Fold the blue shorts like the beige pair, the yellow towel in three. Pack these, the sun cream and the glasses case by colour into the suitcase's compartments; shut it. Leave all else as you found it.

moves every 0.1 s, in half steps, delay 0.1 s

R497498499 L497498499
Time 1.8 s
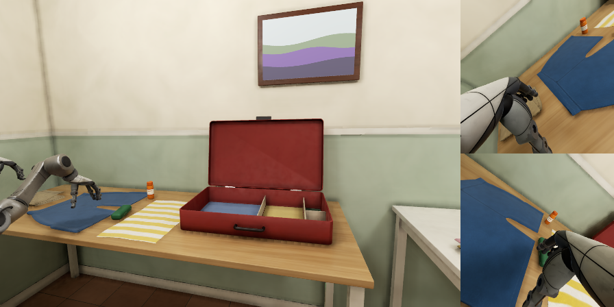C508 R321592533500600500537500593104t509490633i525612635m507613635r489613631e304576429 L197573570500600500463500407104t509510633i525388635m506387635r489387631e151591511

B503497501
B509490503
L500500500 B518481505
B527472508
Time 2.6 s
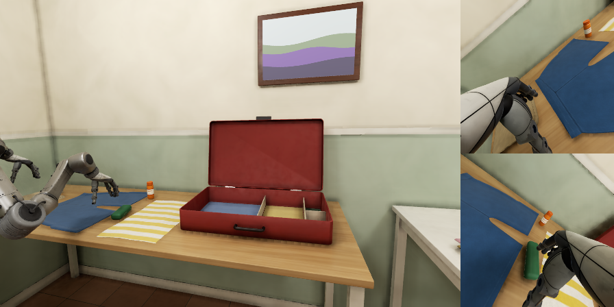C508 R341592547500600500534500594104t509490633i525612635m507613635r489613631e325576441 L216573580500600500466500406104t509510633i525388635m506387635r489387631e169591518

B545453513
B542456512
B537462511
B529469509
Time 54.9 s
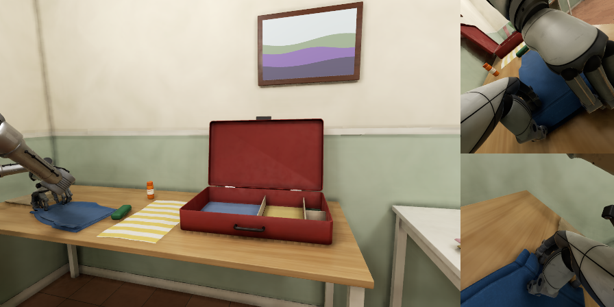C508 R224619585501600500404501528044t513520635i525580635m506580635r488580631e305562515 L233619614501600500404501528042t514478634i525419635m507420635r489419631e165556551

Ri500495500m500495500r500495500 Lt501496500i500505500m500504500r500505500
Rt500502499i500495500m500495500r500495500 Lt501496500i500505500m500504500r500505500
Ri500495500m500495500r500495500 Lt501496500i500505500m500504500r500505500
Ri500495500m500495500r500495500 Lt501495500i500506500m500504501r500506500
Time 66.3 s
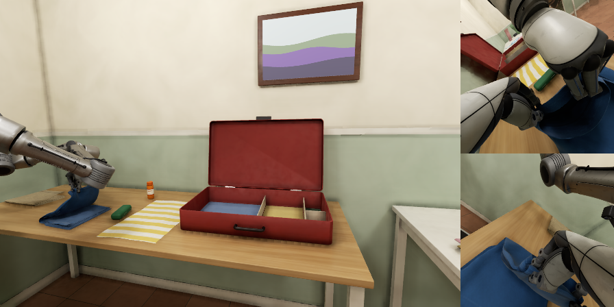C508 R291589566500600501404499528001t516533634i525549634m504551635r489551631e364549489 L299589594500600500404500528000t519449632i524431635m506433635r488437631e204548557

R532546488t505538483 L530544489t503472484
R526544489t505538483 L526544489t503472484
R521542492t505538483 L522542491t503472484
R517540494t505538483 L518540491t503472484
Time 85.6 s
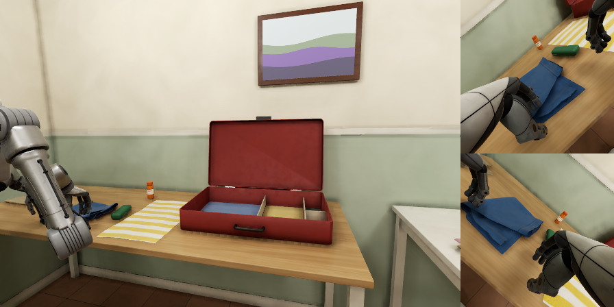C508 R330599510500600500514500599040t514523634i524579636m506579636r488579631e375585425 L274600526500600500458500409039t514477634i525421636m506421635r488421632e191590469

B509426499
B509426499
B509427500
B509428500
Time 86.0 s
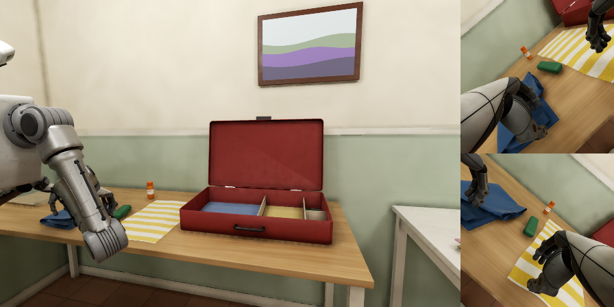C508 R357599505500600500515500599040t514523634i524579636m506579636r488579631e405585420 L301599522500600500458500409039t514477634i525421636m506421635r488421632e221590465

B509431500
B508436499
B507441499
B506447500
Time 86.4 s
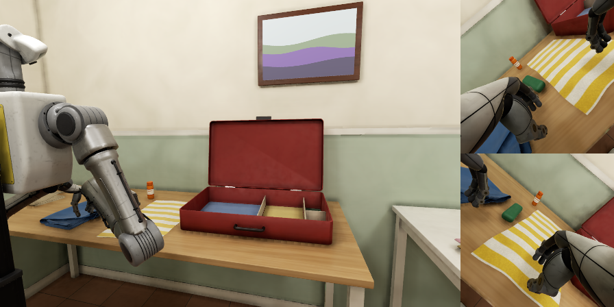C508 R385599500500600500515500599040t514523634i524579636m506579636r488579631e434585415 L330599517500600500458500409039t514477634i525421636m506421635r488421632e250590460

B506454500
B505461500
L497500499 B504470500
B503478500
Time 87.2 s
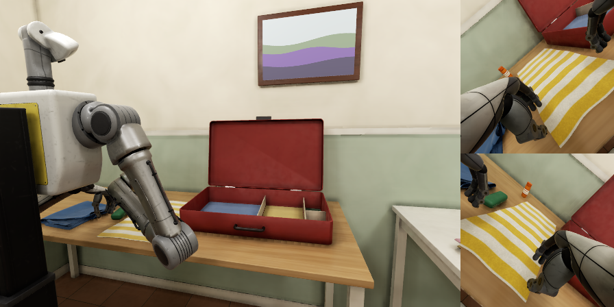C508 R411599496500600500515500599040t514523634i524579636m506579636r488579631e459585411 L356600513500600500458500409039t514477634i525421636m506421635r488421632e275590456

hold
hold
R504508498 L506508495
R505520497500502500500 L508518489500498500500
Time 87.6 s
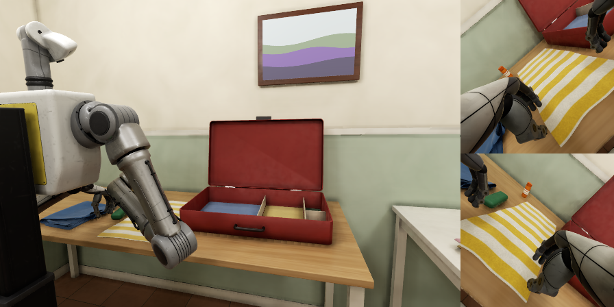C508 R410599496500600500515500599040t514523634i524579636m506579636r488579631e459585411 L355600513500600500458500409039t514477634i525421636m506421635r488421632e275590456

R505530497 L511530486
R505536497500502500500 L513536485500496500500
R505542497 L512542487
R505548497 L508546489
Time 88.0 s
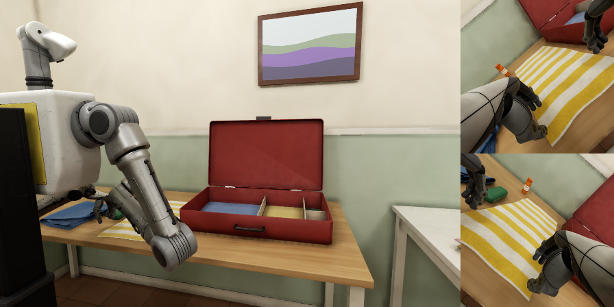C508 R412606496500600500516500599040t514523634i524579636m506579636r488579631e460584407 L358606510500600500460500408039t514477634i525421636m506421635r488421632e276590452

R504546498 L503546492
R501542497e506494486 L500542496
R501536497 L498536496
R499528498 L498528496
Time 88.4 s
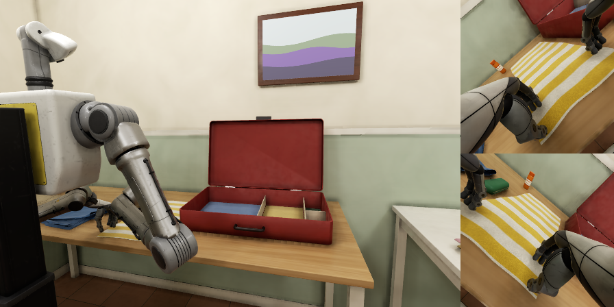C508 R413616496500600500516500599040t514523634i524579636m506579636r488579631e461583403 L359616509500600500460500408039t514477634i525421636m506421635r488421632e274589448

R499514498 L499514498e492496502
L499504498
hold
hold
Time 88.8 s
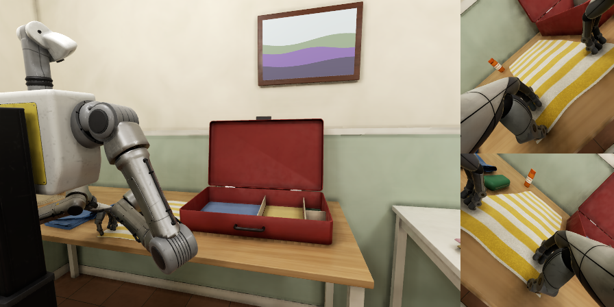C508 R413619496500600500516500599040t514523634i524579636m506579636r488579631e461582402 L359619509500600500460500408039t514477634i525421636m506421635r488421632e272588448

hold
R499500498 L499500498
R499502498 L499504498
R499504498 L499506498
R499504498 L499504498
L499504498
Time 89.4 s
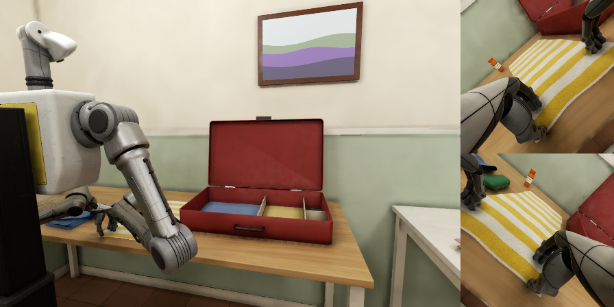C508 R413619496500600500516500599040t514523634i524579636m506579636r488579631e461582401 L359619509500600500460500408039t514477634i525421636m506421635r488421632e272588448

R499502498 L499504498
R499502498 L499506498
R499502498
R500502500 Li501500500
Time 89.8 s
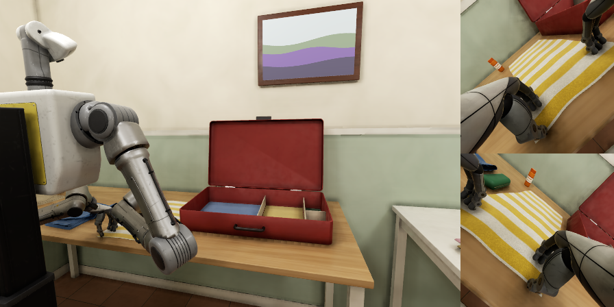C508 R413620496500600500516500599040t514523634i524579636m506579636r488579631e461582401 L359620509500600500460500408039t514477634i524422636m506421635r488421632e272588447

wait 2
R499502498i501500500
Li500499500
Li500499499
Rt500503500i500498500m500498500r500499500 Lt500498500i500502500m500502500r500502500
Rt501506500i500495500m500495500r500495500 Lt501495500i500504500m500505500r500505500
R497504499i500495500 Lr500505500
Rt501505500i500494500m500495500r500495500 L499504498t501495500i500505500m500505500r500505500
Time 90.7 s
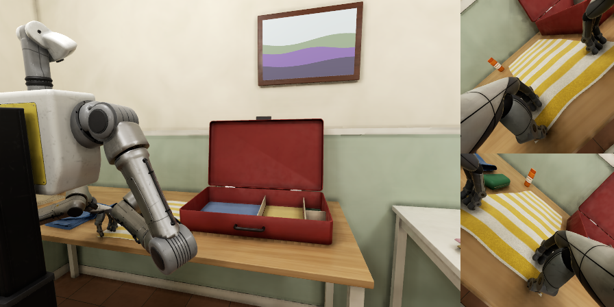C508 R413620496500600501516499599038t514524634i525578636m506578635r488578631e461582401 L359620509500600500460500408039t514477634i525422635m506422635r488422632e272588447

R499504498t501505500i500494500m500495500r500496500 Lt501495500i500504500m500505500r500506500
Rt501505500i500494500m500495500r500496500 Li500504500m500505500r500506500
Rt501505500i500494500m500495500r500496500 Lt501495500i500505500m500505500r500506500
Rt501505500i500494500m500495500r500496500 Lt501495500m500505500r500506500
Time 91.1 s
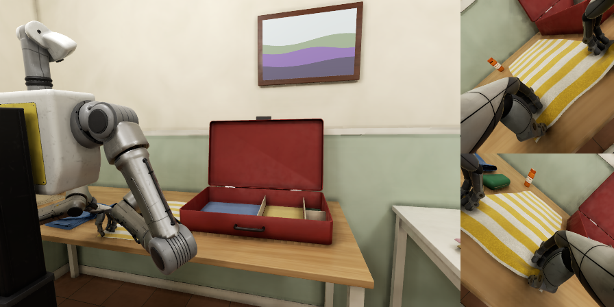C508 R413620496500600501516499599023t515531634i525570636m506570635r489571631e461582401 L359620509500600500460500408028t515473634i525428635m506429635r488430632e272588448

Rt501505500i500494500m500495500r500496500 Lt501494500i500505500m500506500r500506500
Rt501505500i500493500m500495500r500495500 Lt501494500i500505500m500506500r500506500
Rt501505500i499493500m500495500r500496500 Lt500498499i500505500m500506499r500506500
Rt501505500i499493499m500495500r500495500 Li500505500m500501499r500506500
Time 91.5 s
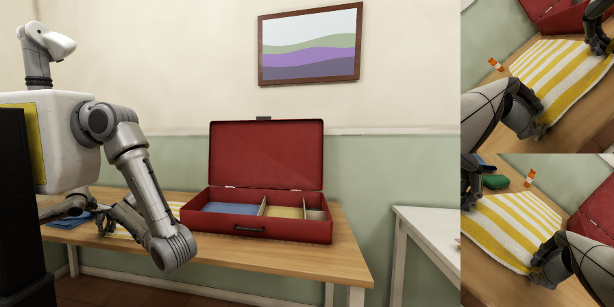C508 R413620496500600501516499599012t516536635i525564636m506564635r489566631e461582401 L359620509500600500460500408021t515471635i525434635m507433636r488438632e272588448

Rt501505500i499492499m500495500r500495500 Li500505500r500506500
Rt501505500i500497499m500494500r500495500 Li500506500r500506500
Rt501506500m500494500r500495500 Li500506500r500505499
R499504498t501507499m500494499r500495500 Li500506499
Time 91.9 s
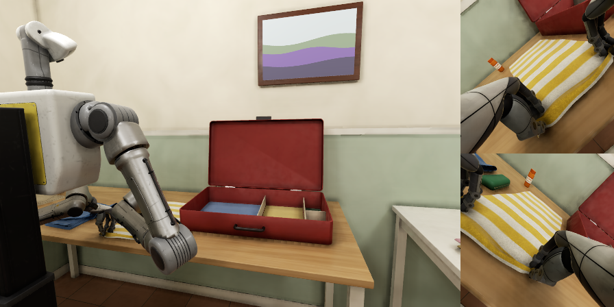C508 R413620496500600501516499599001t517541635i525558636m506558636r489560631e461582401 L359620509500600500460500408017t515470634i525439636m507434635r488445632e272588448

R499504498t501504499i500498499m500498499r500495500 Li500507499
Rt502518494i498489497m499494497r500494500
Rt504532486i496482493m499490495 Li499505499
Rt506541478i495477489m499487493 Lt501486497i498506497m500504499r500497500
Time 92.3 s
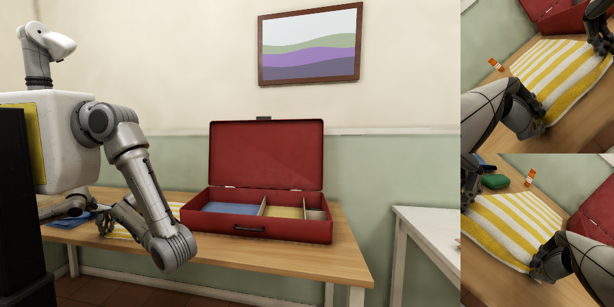C508 R413620496500600500516500599000t517542635i525558636m507557636r489554632e460583401 L359620509500600500460500408013t515469634i526446635m507434635r488448631e272588447

Rt506541478 L499504498t503472491i496513494m500508497
Rt505540479 Lt504463484i495518490m499511495
Rt505540479 Lt504467485i495518491r500500501
Rt505540479 L499504498t504468485i495520491m500505499r500502500
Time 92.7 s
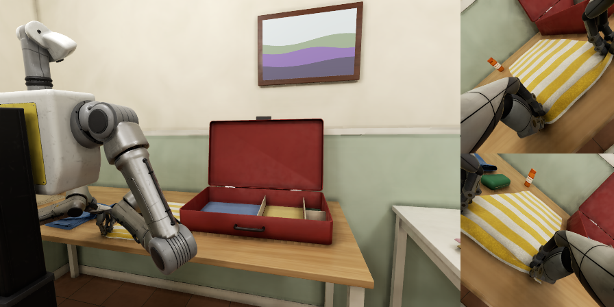C508 R412620496500600500516500599000t517543635i525557636m507557636r489551631e460583401 L359620509500600500460500408002t517462633i525448634m507440633r488446631e272588447

Rt505540479 Lt504468485i494521490m500504500r500503500
Rt505540479 Lt504466484m500504500
Rt505540479 Lt504465484i494521489m500505499
Rt505540479 Lt504465483
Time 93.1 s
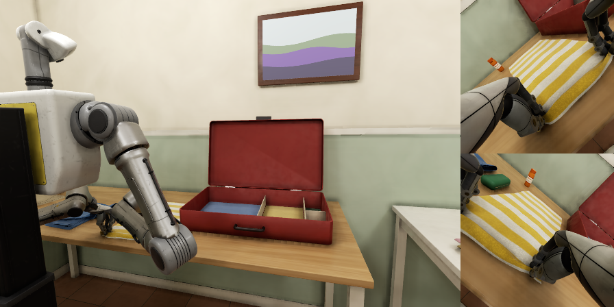C508 R412620496500600500516500599000t517543635i525557636m507557636r489551631e460583401 L359620509500600500460500408000t517460633i525448635m506446632r488448631e272588447

Rt505540479 L499506498t504465483m500505498
Rt505540479 Lt504466483
Rt505540479 L499504498t504466483
Rt505540479 Lt504466483
Rt505540479 Lt504466483
Rt505540479 Lt504466483
Rt505540479 Lt504466483
Rt505540479 Lt504466483
Rt505540479 L500506500t504466483
Rt505540479 Lt504466483
Rt505540479 Lt504466483
Rt505540479 Lt504466483
Rt505540479 Lt504466483
R500502500t505540479 L498504501t504466483
R501494502t505540479 L498496501t504466483
R502486504t505540479 L499486503t504466483
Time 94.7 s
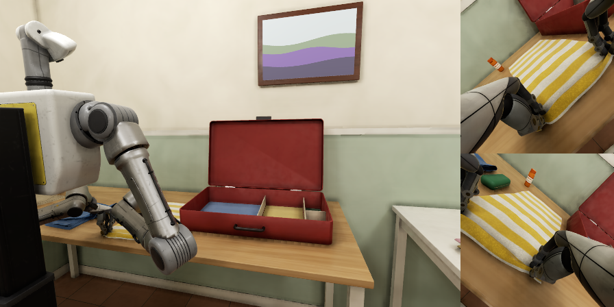C508 R412620496500600500516500599000t517543635i525557636m507557636r489551631e461583401 L359620509500600500460500408000t517459633i526447635m506446633r488449631e272588447

R501476506t505540479 L501476506t504466483m499506497
R501470506t505540479 L502470508t504466483
R500466509t505540479 L501468511t504466483m500506497
R502466513t505540479 L502466513t504467483
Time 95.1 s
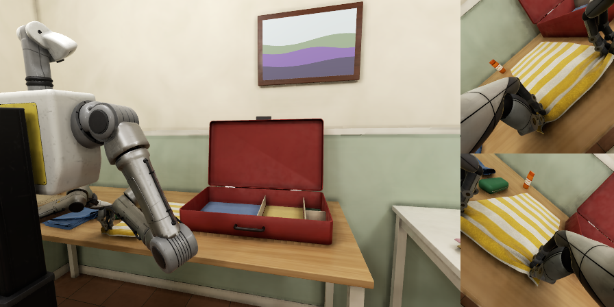C508 R413615497500600500516500599000t517543635i525557636m507557636r489551631e461583403 L359615511500600500460500408000t517458633i526446636m505447633r488449631e274589449

R504466516499502498500t505540479 L503466514500498500500t504467483
R504466518t505540479 L504464518t504467483
R506466521t505540479 L506466521t504467483
R506468526t505540479e510500542 L506468526t504467483
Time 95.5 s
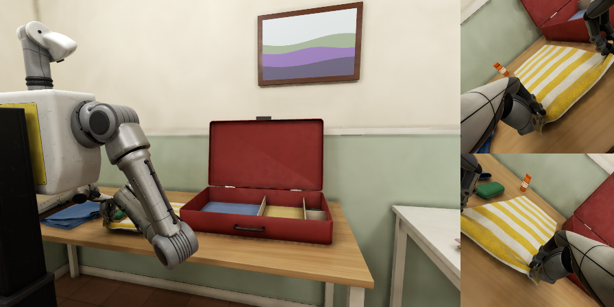C508 R414608501500600500517500599000t517543635i525557636m507557636r489551631e460584409 L360608514500600500461500408000t517458633i526446636m506446633r488449631e277590453

R510468533t505540479 L507468532t504467483
R511466539t505540479 L511466539t504467483e525504555
R512466546t505540479 L513468545t504467483
R513470549t505540479 L513470549t504467483
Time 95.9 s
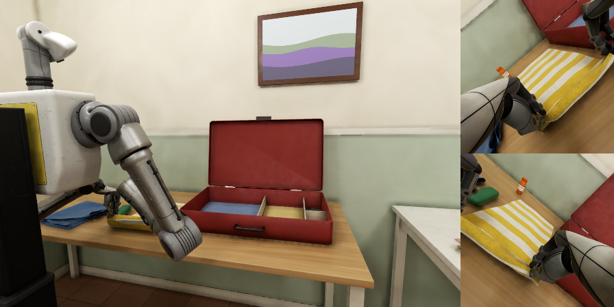C508 R416602508500600500517500599000t517543635i525557636m507557636r489551631e462584418 L362602522500600500461500408000t517458633i526446636m506446633r488449631e282591461

R514474551t505540479 L513474552t504467483
R513478552t505540479 L513478554t504467483
R513484552t505540479 L514484551t504467483
R513492549t505540479 L513492549t504467483
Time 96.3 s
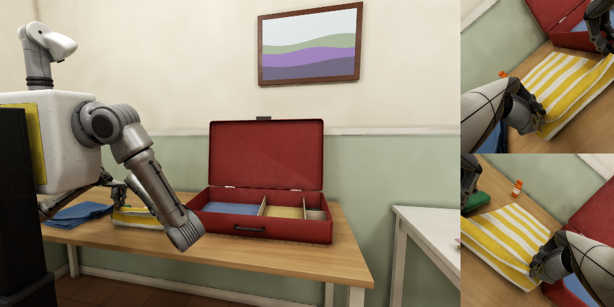C508 R419597518500600499517500599000t517543635i525557636m507557636r489551631e463583430 L365597531500600500461500408000t517458633i526446636m506446633r488449631e289591473

R514504547t505540479e511490535 L513504547t504467483
R513514545t505540479 L512514546t504467483
R513524545t505540479 L511526544t504467483
R512532541t505540479 L512532541t504467483
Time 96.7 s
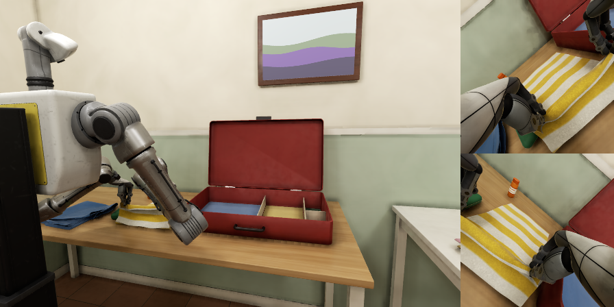C508 R422599530501600499517501599000t517543635i525557636m507557636r489551631e464582437 L368599543500600499461499408000t517458633i526446636m506446633r488449631e292590480

R510536538t505540479 L510536538t504467483
R507536532t505540479 L509534531t504467483
R506534526t505540479 L506534526t504467483e496494513
R506532521t505540479 L504532522t504467483e496496511
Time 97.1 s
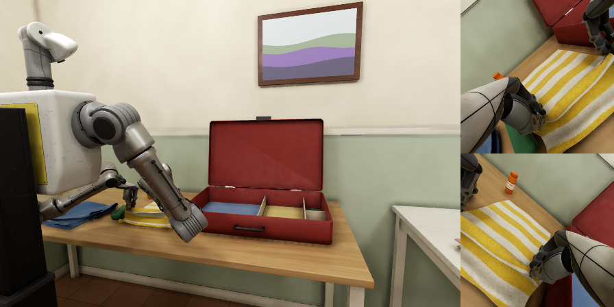C508 R424605537501600499517501599000t517543635i525557636m507557636r489551631e464581440 L370605550500600499461499408000t517458633i526446636m506446633r488449631e293590483

R504530518t505540479 L503532519t504467483e498498505
R503530514t505540479 L503530514t504467483
R501528511t505540479 L503528510t504467483
R502528508t505540479 L502526508t504467483
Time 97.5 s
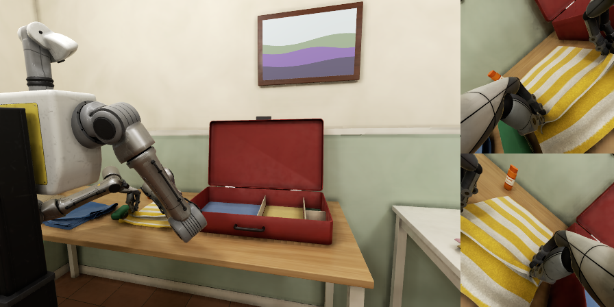C508 R426612541501600499517501599000t517543635i525557636m507557636r489551631e463582441 L372612554500600500461499408000t517458633i526446636m506446633r488449631e293589484

R503524505t505540479 L501524506t504467483
R503520505t505540479 L500520504t504467483
Rt505540479 L501512502t504467483
Rt505540479 L500504500t504467483
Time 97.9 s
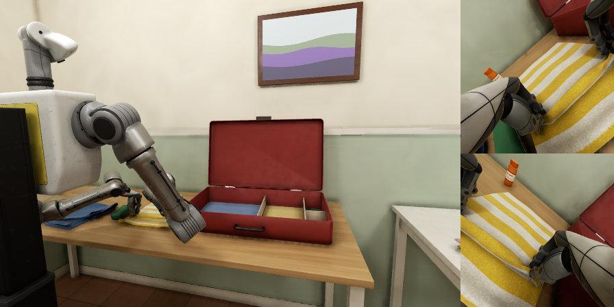C508 R426618543501600499517500599000t517543635i525557636m507557636r489551631e462582441 L372618556500600500461500408000t517458633i526446636m506446633r488449631e293589484

R499498498t505540479 Lt504467483
Rt505540479 Lt504467483
Rt505540479 Lt504467483
Rt505540479 Lt504467483
Rt504532484i497484492m499492495r500504501 Lt503473488i495517492m500502499r500496501
Rt500509494i499501498m499506498r500516502 Lt500494497i499498499m500489502r500488501
Rt497486499i500517500m499515500r500527502 Lt497514501i501482501m500483502r500477501
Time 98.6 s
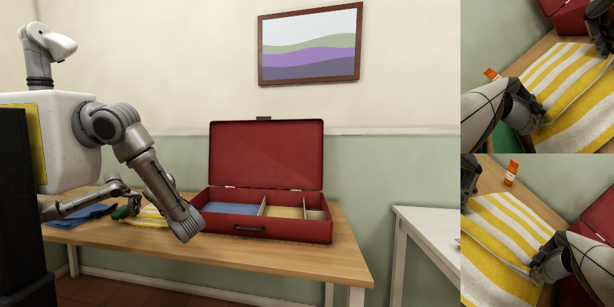C508 R426618543501600500517500599000t517543635i525557636m507557636r489552632e462582441 L372618556500600500461500408000t517458633i525446636m507446633r488448631e293589484

Rt496478500i499518500m499518500r500518499 Lt496521501i500478500m500478502r500477499
Rt496476501i500519500m500517500 Lt496522502i499481499m500484501r500485499
Rt498489500i500509500m500509500r500505498 Lt498510501i499490499
Ri500503500m500503500 Lr500498500
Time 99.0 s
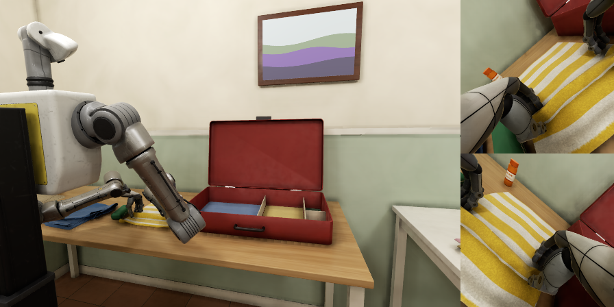C508 R426618543501600500517500599034t514525634i525576635m506576635r488575632e462582441 L372618556500600500461500408035t514475634i525425636m507424635r488423631e293589484

Rt500501500 Lt500499500
hold
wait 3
R499500498
R499502498 L499500498
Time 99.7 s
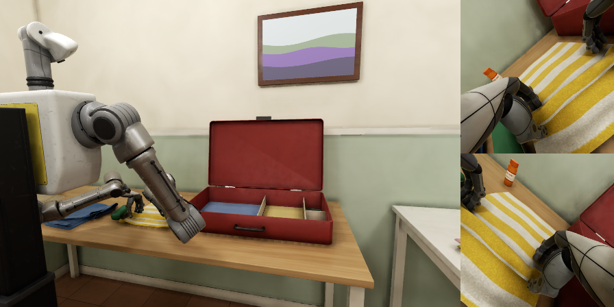C508 R426618543501600500517500599040t514523634i525579635m506579635r488579631e462582441 L372618556500600500461500408040t514477634i525421635m507421635r488421631e293589484

L499502498
R497502499
R497502499 L499500498
hold
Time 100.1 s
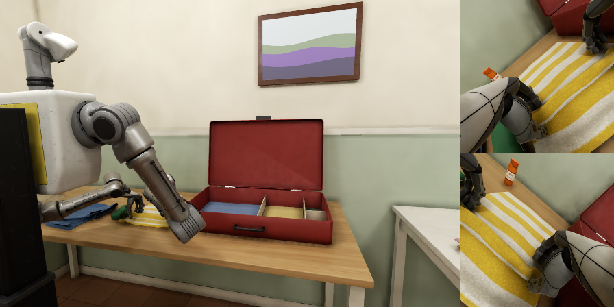C508 R426618543501600500517500599040t514523634i525579635m506579635r488579631e462582441 L372619556500600500461500408040t514477634i525421635m507421635r488421631e293589483

hold
hold
R502498504 L500498504
R504498512 L502498513
R504498518 L505498520
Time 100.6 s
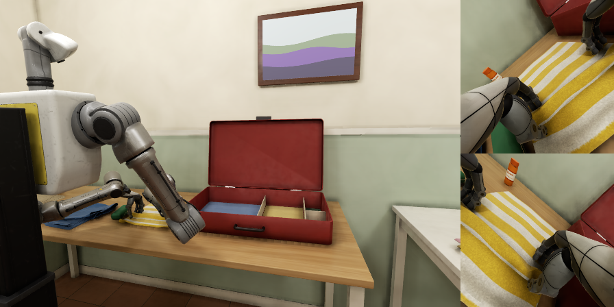C508 R426619543501600500517500599040t514523634i525579635m506579635r488579631e461582441 L372619557500600500461500408040t514477634i525421635m507421635r488421631e293589484

R504498522 L507500523
R506498526 L506498526
R505498529 L505498529
R506498530e504488530 L505498529
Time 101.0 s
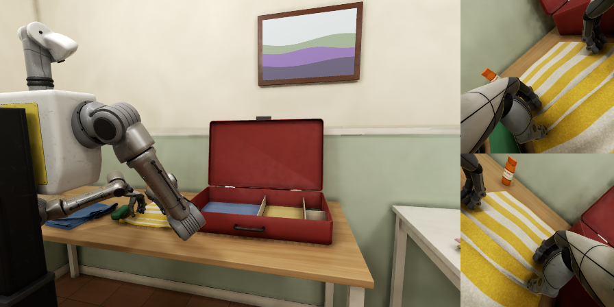C508 R428619548501600499517500599040t514523634i525579635m506579635r488579631e461582445 L374619562500600500461500408040t514477634i525421635m507421635r488421631e295588487

R507498532 L508498530
R509498531 L509496531
R507496532 L508498534
R507498532 L508498534
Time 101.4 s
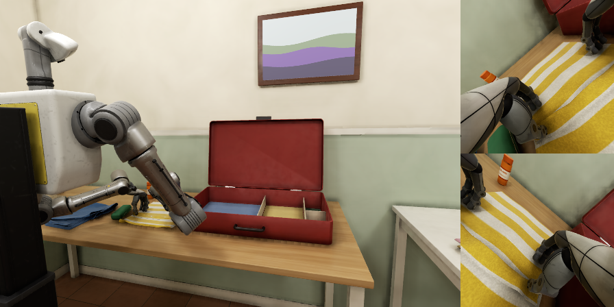C508 R429619554501600499517500599040t514523634i525579635m506579635r488579631e462579450 L375619567500600500461500408040t514477634i525421635m507421635r488421631e297587492

R508498534 L507498532
R509498531 L506496530
R508496530 L506498530
R506496526 L507498528
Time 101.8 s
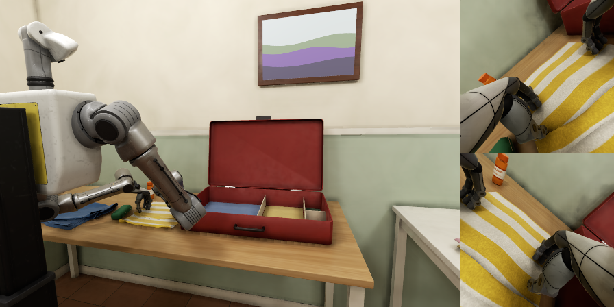C508 R431619562501600499517500599040t514523634i525579635m506579635r488579631e461578456 L377619575500600500461499408040t514477634i525421635m507421635r488421631e300585497

R506496526 L506498526
R507498523 L504496522
R505498520 L504496521e505488524
R502498513 L502498513
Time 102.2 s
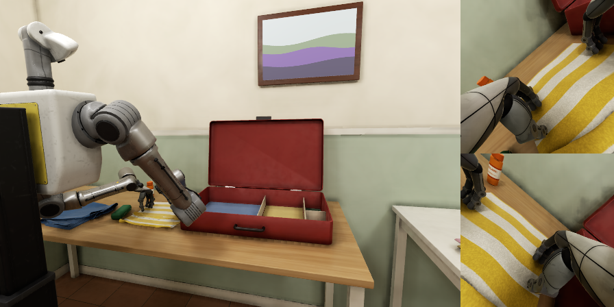C508 R433619567500600499517500599040t514523634i525579635m506579635r488579631e460576461 L379619581500600500461500408040t514477634i525421635m507421635r488421631e303583501

hold
R499498498 L499498498
hold
hold
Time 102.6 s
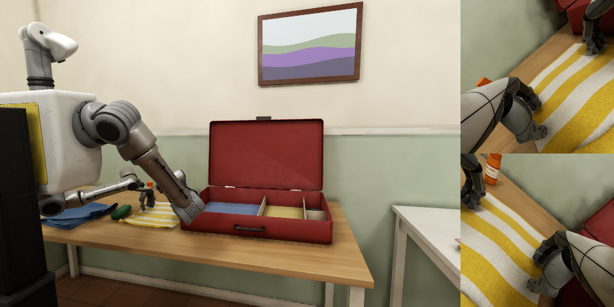C508 R433619570501600500517500599040t514523634i525579635m506579635r488579631e460575462 L379619583500600500461500408040t514477634i525421635m507421635r488421631e303582503

R498488492498498501500 L498490492498502501500
R494474483495494503500 L497476481495506503500
R487466470492492502500 L496466469491508504500
R482466460489490501500 L495466458489510505500
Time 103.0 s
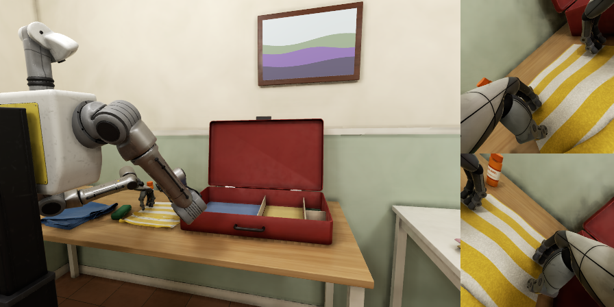C508 R433617568500600498515502599040t514523634i525579635m506579635r488579631e461575462 L379617581499600498459498409040t514477634i525421635m507421635r488421631e302582503

R476474447486488503500e521492496 L495474445487512506500
R470484437483486502500e521494492 L495486431484516508500
R462494425480484501500 L495494418482518509500
R458496416478482500500 L494496411483518511500
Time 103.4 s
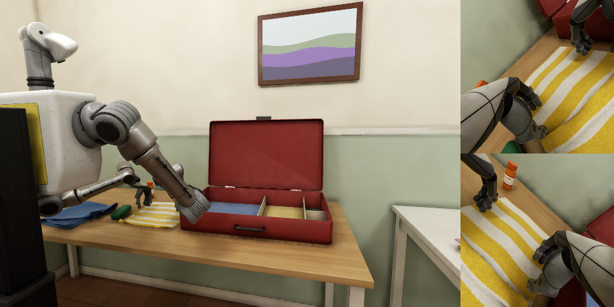C508 R428611558499599490507510599040t514523634i525579635m506579635r488579631e465574460 L378612570494599491452489413040t514477634i525421635m507421635r488421631e300582503

R458496416480482501500 L494498411483516511500
R462498420484486499500 L493498419487514509500
R472504436488492499500 L494502434489508505500
R480510452 L492510448493504504500
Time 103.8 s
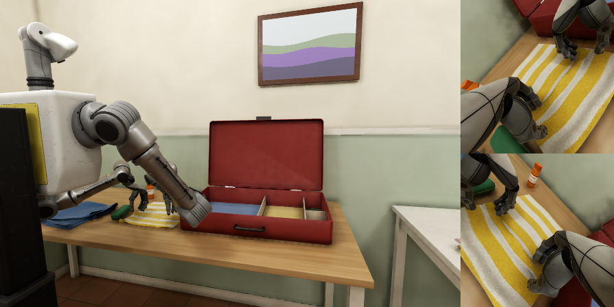C508 R420611541501597478496522597040t514523634i525579635m506579635r488579631e466576455 L376611553486597482444477420040t514477634i525421635m507421635r488421631e298584498

R487522466496498502500 L494522465
R493534477 L493536477
R497530486 L496530487
L496514493
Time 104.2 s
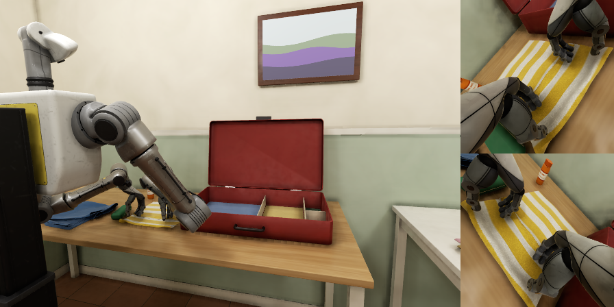C508 R417614534501597475494525597040t514523634i525579635m506579635r488579631e466578449 L375614545484597479443474422040t514477634i525421635m507421635r488421631e296586493

hold
hold
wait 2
R500500504 L501498506
R502500513 L504498513
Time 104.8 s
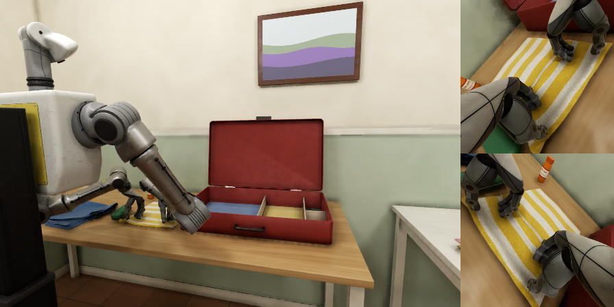C508 R417617533501597475494525597040t514523634i525579635m506579635r488579631e466578448 L374618544484597479443474422040t514477634i525421635m507421635r488421631e295587492

R503498519499500498500 L504498518
R506498521 L505500520
R506498521 L504498522
R506498521 L507496523
